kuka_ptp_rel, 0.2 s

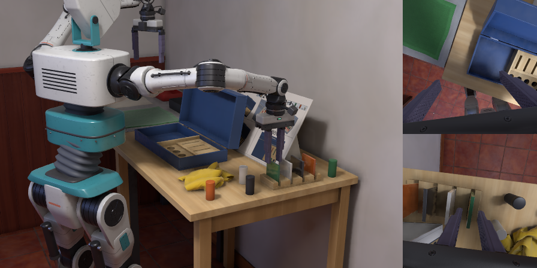R joints 25 103 -42 87 -77 75 -71, 320 -626 98, 0 0 -100, -86 51 0, 34. L joints 131 11 -113 63 -49 98 -133, 503 75 357, 0 0 -100, 0 -100 0, 128. Torso joints 394. Base. Camera -1256 -1378 744, 79 53 -31, 56 -83 0

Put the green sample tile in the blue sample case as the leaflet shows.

R: PTP_REL {A1 -0.80, A2 -1.19, A3 -1.45, A4 -0.31, A5 -0.62, A6 -2.30, A7 -0.24}
L: PTP_REL {A1 0.01, A2 0.04, A3 0.00, A4 0.05, A5 0.00, A6 -0.02, A7 0.01}
